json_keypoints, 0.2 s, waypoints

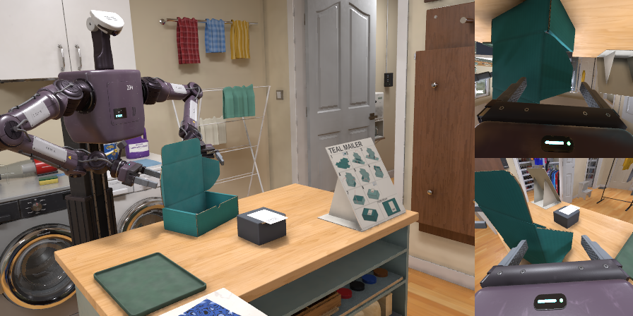R 366 -135 1036, 86 39 -34, 41 -91 0, 110. L 405 137 1036, 70 -62 -34, 66 75 0, 110. Base. Camera 1214 -1204 1366, -44 88 -20, 90 44 -5
{"right": {"points": [263.0, -182.0, 1077.1, 338.9, -76.2, 1036.1, 392.6, -194.5, 1036.4]}, "left": {"points": [320.5, 211.0, 1077.2, 448.0, 185.3, 1036.0, 362.1, 87.7, 1036.3]}, "base": [0.0, 0.0, 0.000]}

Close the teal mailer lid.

{"right": {"points": [262.6, -182.7, 1077.4, 336.5, -75.7, 1036.3, 392.6, -192.9, 1037.2]}, "left": {"points": [320.9, 212.2, 1077.4, 447.9, 183.5, 1036.4, 359.8, 87.9, 1036.5]}, "base": [0.0, 0.3, 0.000]}
